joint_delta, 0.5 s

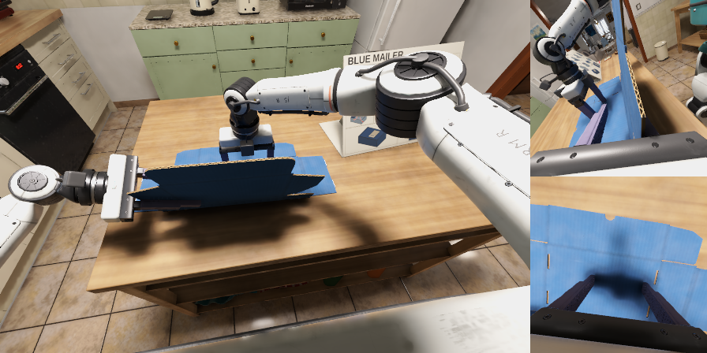R joints 90 3 -113 57 -77 71 54, 552 -25 865, 1 0 -100, -3 -100 0, 110. L joints 20 46 -23 103 108 -66 94, 439 108 962, 11 -91 -40, -94 4 -33, 50. Torso joints 397. Base. Head -9 52. Camera 141 -11 1360, 62 -9 -78, -15 -99 0

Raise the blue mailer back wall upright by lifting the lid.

R486493493490497494498501 L603428427321507412559496 T499 B500500500 E500500
